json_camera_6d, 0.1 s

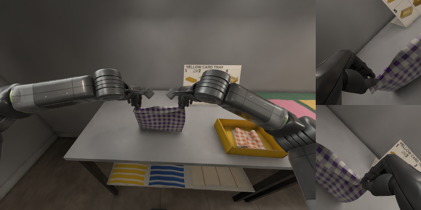R 111 4 488, 1 65 76, -15 -75 64, 0, tips 14 42 125, 22 52 126, 2 50 125, -13 47 122, -28 49 109. L -93 1 494, 0 65 76, -19 74 -64, 0, tips 18 -36 125, 21 -50 125, 2 -47 124, -13 -46 122, -28 -49 109. Base. Head 2 34. Camera 1358, 0 -79 -62
{"right": {"position": [0.111, 0.004, 0.488], "rotation": [-0.988, 0.121, -0.092, -0.152, -0.751, 0.642], "gripper": 0.000, "thumb": [0.014, 0.042, 0.125], "index": [0.022, 0.052, 0.126], "middle": [0.002, 0.050, 0.125], "ring": [-0.013, 0.047, 0.122], "little": [-0.028, 0.049, 0.109]}, "left": {"position": [-0.093, 0.001, 0.494], "rotation": [0.981, 0.145, -0.128, -0.194, 0.742, -0.642], "gripper": 0.000, "thumb": [0.018, -0.036, 0.125], "index": [0.021, -0.050, 0.125], "middle": [0.002, -0.047, 0.124], "ring": [-0.013, -0.046, 0.122], "little": [-0.028, -0.049, 0.109]}, "base": [0.000, 0.000, 0.000], "head": [0.036, 0.594]}

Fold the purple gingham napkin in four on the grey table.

{"right": {"position": [0.111, 0.012, 0.461], "rotation": [-0.988, 0.124, -0.088, -0.152, -0.767, 0.623], "gripper": 0.000, "thumb": [0.020, 0.080, 0.104], "index": [0.019, 0.029, 0.115], "middle": [0.005, 0.040, 0.119], "ring": [-0.013, 0.047, 0.122], "little": [-0.028, 0.049, 0.109]}, "left": {"position": [-0.094, 0.008, 0.465], "rotation": [0.981, 0.149, -0.124, -0.194, 0.758, -0.623], "gripper": 0.000, "thumb": [0.020, -0.076, 0.104], "index": [0.018, -0.027, 0.114], "middle": [0.005, -0.040, 0.119], "ring": [-0.013, -0.046, 0.122], "little": [-0.028, -0.050, 0.109]}, "base": [0.000, 0.000, 0.000], "head": [0.034, 0.594]}
